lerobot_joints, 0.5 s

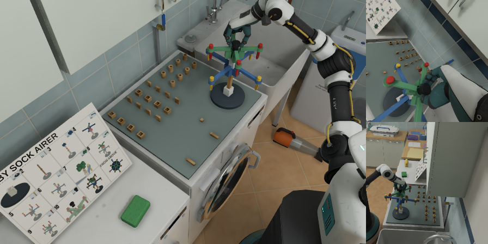R joints 41 101 87 97 -87 3, 386 -615 1163, 0 0 -100, 99 -12 0, 26, tips 14 26 124, 24 67 125, 6 67 126, -10 42 56, -22 42 51. Torso joints 232. Base. Camera 463 367 1901, 8 -61 -79, -99 -13 0
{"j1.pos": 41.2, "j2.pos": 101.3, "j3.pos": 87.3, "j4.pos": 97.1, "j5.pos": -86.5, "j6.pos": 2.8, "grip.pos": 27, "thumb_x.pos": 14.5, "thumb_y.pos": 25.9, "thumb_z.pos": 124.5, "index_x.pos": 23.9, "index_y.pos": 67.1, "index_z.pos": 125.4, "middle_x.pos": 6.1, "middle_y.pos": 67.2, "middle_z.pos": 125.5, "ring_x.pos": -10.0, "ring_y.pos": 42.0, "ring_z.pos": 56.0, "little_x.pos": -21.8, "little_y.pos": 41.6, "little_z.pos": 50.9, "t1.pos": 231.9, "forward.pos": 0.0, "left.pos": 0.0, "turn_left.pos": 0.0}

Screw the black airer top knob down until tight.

{"j1.pos": 26.9, "j2.pos": 112.4, "j3.pos": 76.3, "j4.pos": 120.8, "j5.pos": -79.5, "j6.pos": -21.5, "grip.pos": 45, "thumb_x.pos": 14.4, "thumb_y.pos": 17.6, "thumb_z.pos": 124.7, "index_x.pos": 24.0, "index_y.pos": 75.6, "index_z.pos": 125.7, "middle_x.pos": 6.1, "middle_y.pos": 76.0, "middle_z.pos": 125.7, "ring_x.pos": -9.9, "ring_y.pos": 41.1, "ring_z.pos": 60.0, "little_x.pos": -21.6, "little_y.pos": 40.0, "little_z.pos": 54.4, "t1.pos": 231.9, "forward.pos": 0.0, "left.pos": -0.1, "turn_left.pos": 0.0}
